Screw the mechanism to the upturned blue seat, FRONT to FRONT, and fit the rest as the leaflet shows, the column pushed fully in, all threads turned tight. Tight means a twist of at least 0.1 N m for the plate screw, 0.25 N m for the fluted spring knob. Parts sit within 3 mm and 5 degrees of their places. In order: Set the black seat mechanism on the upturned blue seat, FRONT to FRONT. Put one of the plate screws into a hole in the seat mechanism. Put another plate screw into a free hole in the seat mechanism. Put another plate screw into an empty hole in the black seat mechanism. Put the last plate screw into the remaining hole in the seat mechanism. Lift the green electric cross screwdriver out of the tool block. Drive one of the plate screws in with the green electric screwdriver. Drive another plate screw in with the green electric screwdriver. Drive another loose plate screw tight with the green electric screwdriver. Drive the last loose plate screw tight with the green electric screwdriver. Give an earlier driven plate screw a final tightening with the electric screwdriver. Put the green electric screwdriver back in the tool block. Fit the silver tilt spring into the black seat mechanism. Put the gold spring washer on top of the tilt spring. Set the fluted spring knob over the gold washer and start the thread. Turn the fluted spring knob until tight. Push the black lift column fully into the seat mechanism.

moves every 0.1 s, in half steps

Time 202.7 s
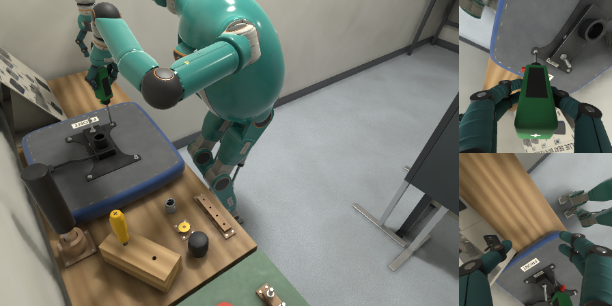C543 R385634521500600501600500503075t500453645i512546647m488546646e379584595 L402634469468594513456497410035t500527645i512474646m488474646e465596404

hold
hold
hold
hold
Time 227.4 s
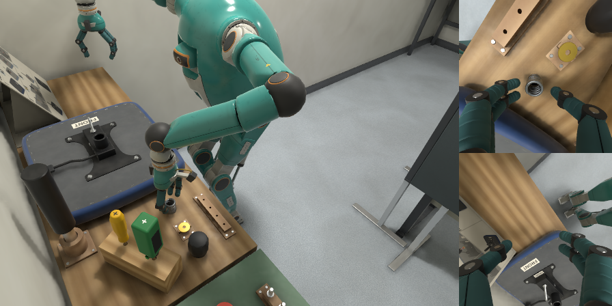C543 R385634521500600501600500503075t500453645i512546647m488546646e379584595 L464680389500600499476499403047t500533645i512468646m488468647e533591392

L500518500502500500500t500496500i500505500m500505500
L500512500t500496500i500505500m500505500
L500506500t500496500i500505500m500505500
L500502500t500496500i500505500m500505500
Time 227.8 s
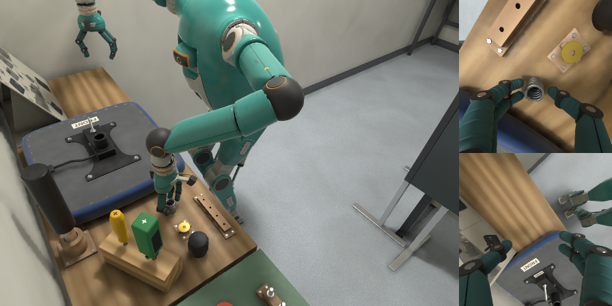C543 R385634521500600501600500503075t500453645i512546647m488546646e379584595 L464683389501600500476500403037t500528645i512474646m488474647e532592391

Lt500496500i500505500m500505500
Lt500496500i500505500m500505500
Lt500496500i500505500m500505500
Lt500496500i500505500m500505500
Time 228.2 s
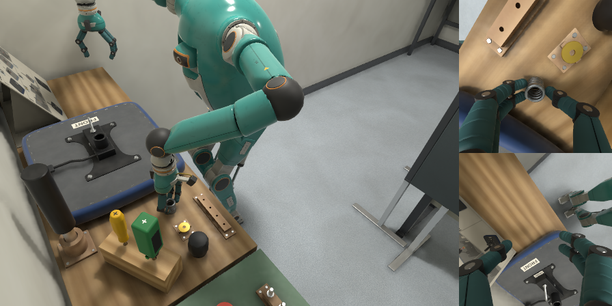C543 R385634521500600501600500503075t500453645i512546647m488546646e379584595 L464683389501600500476500403027t500523645i512479647m488479647e532592391

Lt500500501i500501500m500501500
Lt500495499i500503499m500504499
Lt500490496i500507497m500507497
L500494500t500486495i500509497m500510497
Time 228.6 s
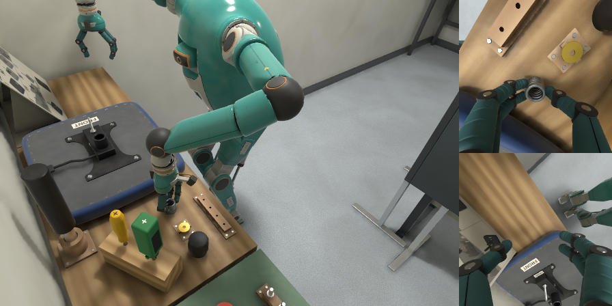C543 R385634521500600501600500503075t500453645i512546647m488546646e379584595 L464683389501600500476500403025t500522646i512481647m488481647e532592391

L500484500m500509497
L500470500i500510497m500511497
L498460502
L486450511
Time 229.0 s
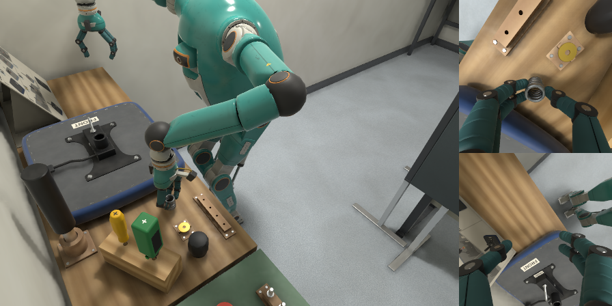C543 R385634521500600501600500503075t500453645i512546647m488546646e379584595 L464677389500600500476500403023t500522645i512481646m488481647e533589392

L472444524500498500500
L454444539
L441448552500498500500
L429452558
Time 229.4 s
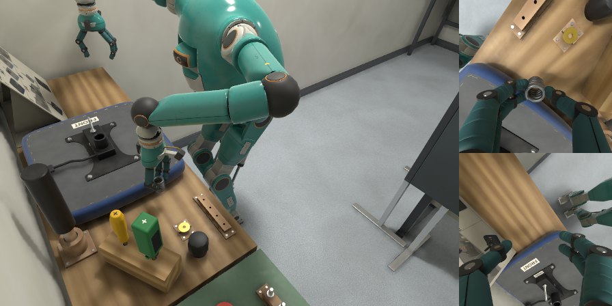C543 R385634521500600501600500503075t500453645i512546647m488546646e379584595 L455665397500600500478500403023t500522645i512481646m488481647e528591391

L426458561500498500500
L426462561500496500500e417532491
L426464563e410524499
L427468565502498500500e407524503
